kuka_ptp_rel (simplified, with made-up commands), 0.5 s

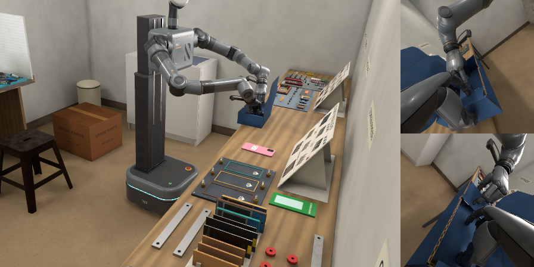R joints 48 32 -45 81 77 -60 -55, 643 -31 840, 25 4 -97, -1 100 4, 41, tips 14 8 123, 27 87 124, 6 44 74, -13 41 66. L joints 46 54 -52 98 90 -44 -33, 608 93 869, 13 -15 -98, -32 93 -19, 26, tips 17 -17 123, 26 -75 125, 6 -44 71, -13 -40 63. Torso joints 632. Base. Camera 1229 -1763 1574, -43 80 -43, 86 50 7

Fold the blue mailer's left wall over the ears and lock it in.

R: PTP_REL {A1 0.01, A2 0.05, A3 0.01, A4 0.12, A5 -0.02, A6 -0.03, A7 0.09}
R: GRIP(44.1)
L: PTP_REL {A1 5.72, A2 -0.69, A3 -6.96, A4 1.01, A5 -10.89, A6 -5.37, A7 12.20}
L: GRIP(14.6)
L: SET_thumb({thumb_x 0.2, thumb_y -3.2, thumb_z 0.3})
L: SET_index({index_x -0.3, index_y 3.4, index_z -0.5})
SET_base({forward 0.0, left 0.0, turn_left -0.04})
